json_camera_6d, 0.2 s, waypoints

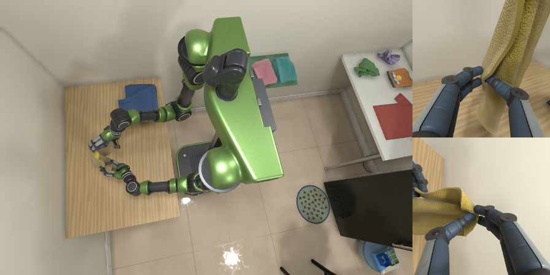R -560 57 1068, -80 60 3, -14 -13 -98, 0, tips 0 -19 142, 12 -4 144, -12 -3 145. L -581 169 1230, -96 -17 22, 24 -91 34, 0, tips 0 12 146, 12 -5 148, -12 -4 147. Base. Camera 1524, 9 -29 -95
{"right": {"position": [-0.560, 0.057, 1.068], "rotation": [0.581, 0.793, -0.184, -0.136, -0.128, -0.982], "gripper": 0.000, "thumb": [0.000, -0.019, 0.142], "index": [0.012, -0.004, 0.144], "middle": [-0.012, -0.003, 0.145]}, "left": {"position": [-0.581, 0.169, 1.230], "rotation": [-0.137, -0.382, -0.914, 0.239, -0.908, 0.344], "gripper": 0.000, "thumb": [0.000, 0.012, 0.146], "index": [0.012, -0.005, 0.148], "middle": [-0.012, -0.004, 0.147]}, "base": [0.000, 0.000, 0.000]}

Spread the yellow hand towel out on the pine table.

{"right": {"position": [-0.562, 0.056, 1.069], "rotation": [0.589, 0.788, -0.182, -0.135, -0.126, -0.983], "gripper": 0.000, "thumb": [0.000, 0.006, 0.130], "index": [0.012, -0.023, 0.132], "middle": [-0.012, -0.022, 0.132]}, "left": {"position": [-0.580, 0.181, 1.221], "rotation": [-0.108, -0.464, -0.879, 0.262, -0.866, 0.425], "gripper": 0.000, "thumb": [0.000, -0.021, 0.125], "index": [0.012, 0.023, 0.131], "middle": [-0.012, 0.021, 0.132]}, "base": [0.000, 0.000, 0.000]}
